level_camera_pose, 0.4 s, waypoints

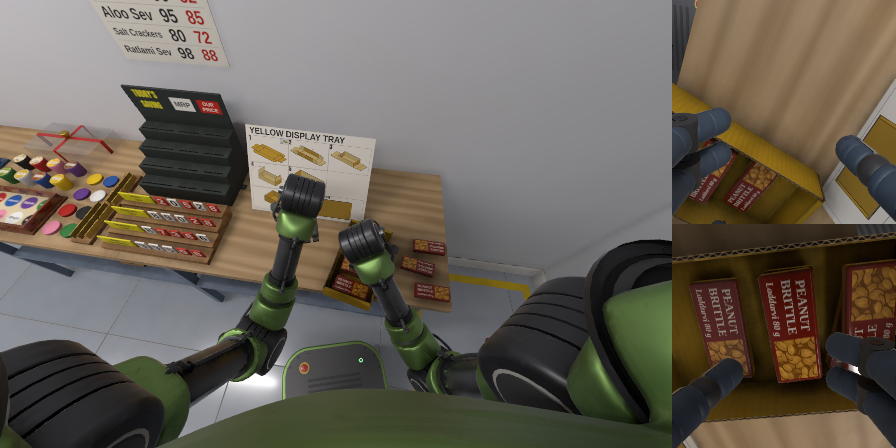R 75 662 300, -1 100 1, -36 1 -93, 50, tips 0 -34 145, 12 34 146, -12 33 147. L -75 602 368, 0 100 0, -17 0 99, 64, tips 0 41 145, 12 -40 147, -12 -40 146. Base. Camera 769, 0 85 53, 100 0 0
R519666325499600501464501407050t500500500i500500500m500500500 L481651342500600500483500599064t500500500i500500500m500500500 B500500500

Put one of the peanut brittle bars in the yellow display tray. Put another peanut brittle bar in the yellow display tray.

R545645350496599512436507424056t500497500i500502500m500502500 L481651342500600500483500599065i500499500m500499500
